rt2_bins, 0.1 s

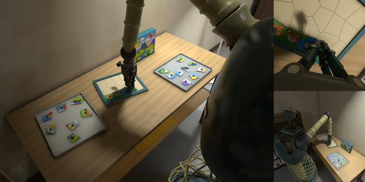R 590 -397 45, -1 0 -100, -55 -83 0, 11. Base. Camera 307 462 859, 19 -69 -69, -96 -27 0

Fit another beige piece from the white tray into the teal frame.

0 128 128 127 128 128 128 255 128 128 128
